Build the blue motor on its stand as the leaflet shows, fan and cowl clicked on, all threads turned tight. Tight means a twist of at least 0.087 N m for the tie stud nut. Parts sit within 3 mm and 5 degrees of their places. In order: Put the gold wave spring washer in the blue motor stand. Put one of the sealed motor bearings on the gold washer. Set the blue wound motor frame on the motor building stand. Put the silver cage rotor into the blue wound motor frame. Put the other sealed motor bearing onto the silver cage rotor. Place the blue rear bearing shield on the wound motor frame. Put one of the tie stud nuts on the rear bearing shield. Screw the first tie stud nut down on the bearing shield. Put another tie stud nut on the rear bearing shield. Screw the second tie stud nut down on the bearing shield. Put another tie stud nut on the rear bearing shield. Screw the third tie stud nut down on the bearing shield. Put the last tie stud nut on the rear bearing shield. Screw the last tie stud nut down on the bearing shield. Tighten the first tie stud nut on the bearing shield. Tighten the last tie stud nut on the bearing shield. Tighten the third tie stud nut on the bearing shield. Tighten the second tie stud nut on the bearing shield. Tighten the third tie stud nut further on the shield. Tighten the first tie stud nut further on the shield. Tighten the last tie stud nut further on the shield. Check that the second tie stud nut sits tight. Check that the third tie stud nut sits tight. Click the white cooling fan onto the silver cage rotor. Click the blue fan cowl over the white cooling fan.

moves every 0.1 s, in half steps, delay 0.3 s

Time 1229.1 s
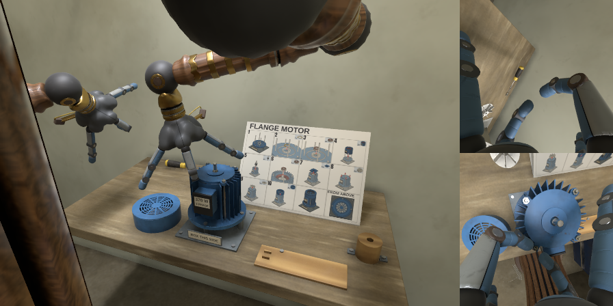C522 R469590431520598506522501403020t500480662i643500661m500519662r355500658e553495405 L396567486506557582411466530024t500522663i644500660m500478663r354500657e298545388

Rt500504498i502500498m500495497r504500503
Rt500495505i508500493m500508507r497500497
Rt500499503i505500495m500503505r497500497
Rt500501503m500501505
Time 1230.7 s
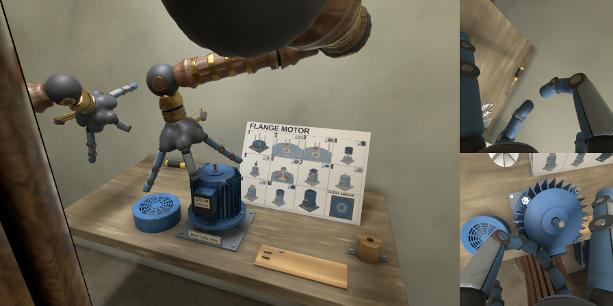C522 R469591431520598505520501402004t500488662i637500665m500511662r363500665e553496404 L396567486506557582411466530024t500522663i644500660m500478663r354500657e298545388

R501500498502516501500i494500504m500492494r508500505
R501500498501516503500i499500501m500492495r508500505
R501500498501514503500i503500498r508500505
R501500498502514501500r509500505
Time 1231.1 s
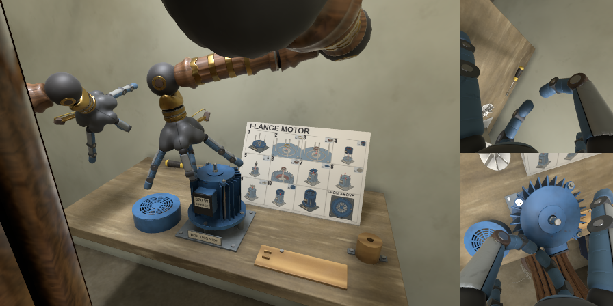C522 R469591431519598504509502400004t500488662i632500669m500511662r366500667e554498404 L396567486506557582411466530024t500522663i644500660m500478663r354500657e298545388

R501500498502514501500
R501500498502514501500
R501500498502514501500i502500498r504500501
R501500498500510500500
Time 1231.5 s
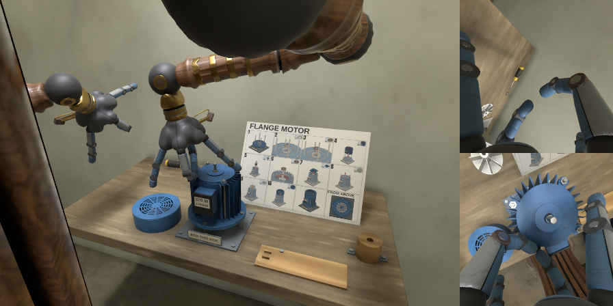C522 R469591431518598502497503400004t500488662i627500672m500511662r377500674e554500403 L396567486506557582411466530024t500522663i644500660m500478663r354500657e298545388

Rt500506496r503500501
hold
hold
R501500498502502501500t500508494i507500495m500488491r499500500
